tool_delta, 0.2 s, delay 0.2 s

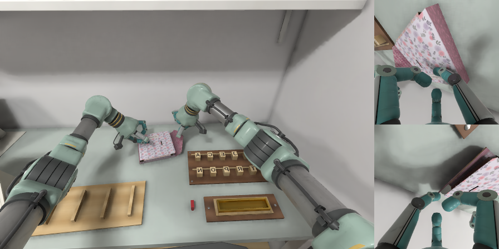R -29 505 608, -31 90 32, -93 -22 -28, 10, tips 0 1 146, 17 10 109, -16 10 109. L -176 530 557, 55 82 17, -78 58 -24, 9, tips 0 0 147, 16 -9 109, -16 -10 108. Base. Camera 565, 0 62 78, 100 0 0

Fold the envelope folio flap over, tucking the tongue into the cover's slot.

R498540494500500500501t500499500i500500500m500500501 L500503503500500500506t500509503i500500500m500500500 B500500500
